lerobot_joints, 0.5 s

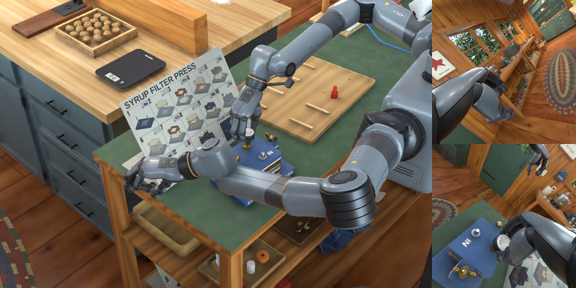R joints 91 42 -87 103 101 -40 -10, 528 84 163, 0 -1 -100, 9 100 -1, 35, tips 17 21 123, 26 73 124, 6 72 124, -14 42 56. L joints 95 123 -120 125 12 -42 100, 549 508 269, 38 24 -89, -77 -45 -46, 40, tips 17 -18 124, 26 -75 125, 6 -75 124, -13 -40 66. Torso joints 709. Base. Camera -220 1238 1294, 46 -61 -65, -81 -58 -3
{"right_j1.pos": 90.8, "right_j2.pos": 42.2, "right_j3.pos": -87.2, "right_j4.pos": 103.2, "right_j5.pos": 100.6, "right_j6.pos": -40.4, "right_j7.pos": -10.4, "right_grip.pos": 36, "right_thumb_x.pos": 16.6, "right_thumb_y.pos": 21.1, "right_thumb_z.pos": 123.1, "right_index_x.pos": 25.9, "right_index_y.pos": 72.7, "right_index_z.pos": 124.2, "right_middle_x.pos": 5.6, "right_middle_y.pos": 72.0, "right_middle_z.pos": 124.0, "right_ring_x.pos": -13.5, "right_ring_y.pos": 42.4, "right_ring_z.pos": 56.3, "left_j1.pos": 95.2, "left_j2.pos": 122.9, "left_j3.pos": -120.3, "left_j4.pos": 124.8, "left_j5.pos": 12.4, "left_j6.pos": -41.6, "left_j7.pos": 100.2, "left_grip.pos": 42, "left_thumb_x.pos": 17.1, "left_thumb_y.pos": -18.0, "left_thumb_z.pos": 123.6, "left_index_x.pos": 26.1, "left_index_y.pos": -74.7, "left_index_z.pos": 125.0, "left_middle_x.pos": 5.6, "left_middle_y.pos": -74.7, "left_middle_z.pos": 124.4, "left_ring_x.pos": -13.1, "left_ring_y.pos": -40.2, "left_ring_z.pos": 66.3, "t1.pos": 709.4, "forward.pos": 0.0, "left.pos": 0.0, "turn_left.pos": 0.0}

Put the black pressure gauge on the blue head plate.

{"right_j1.pos": 90.5, "right_j2.pos": 42.1, "right_j3.pos": -87.3, "right_j4.pos": 103.0, "right_j5.pos": 100.5, "right_j6.pos": -40.3, "right_j7.pos": -10.7, "right_grip.pos": 21, "right_thumb_x.pos": 20.0, "right_thumb_y.pos": 48.3, "right_thumb_z.pos": 115.1, "right_index_x.pos": 25.0, "right_index_y.pos": 57.5, "right_index_z.pos": 120.5, "right_middle_x.pos": 5.6, "right_middle_y.pos": 58.9, "right_middle_z.pos": 119.9, "right_ring_x.pos": -13.4, "right_ring_y.pos": 42.5, "right_ring_z.pos": 56.3, "left_j1.pos": 95.2, "left_j2.pos": 122.8, "left_j3.pos": -120.3, "left_j4.pos": 124.6, "left_j5.pos": 12.4, "left_j6.pos": -41.5, "left_j7.pos": 100.2, "left_grip.pos": 42, "left_thumb_x.pos": 16.6, "left_thumb_y.pos": -17.8, "left_thumb_z.pos": 123.7, "left_index_x.pos": 26.3, "left_index_y.pos": -74.7, "left_index_z.pos": 125.0, "left_middle_x.pos": 5.6, "left_middle_y.pos": -74.6, "left_middle_z.pos": 124.5, "left_ring_x.pos": -13.1, "left_ring_y.pos": -40.2, "left_ring_z.pos": 66.4, "t1.pos": 709.5, "forward.pos": 0.0, "left.pos": 0.0, "turn_left.pos": 0.0}
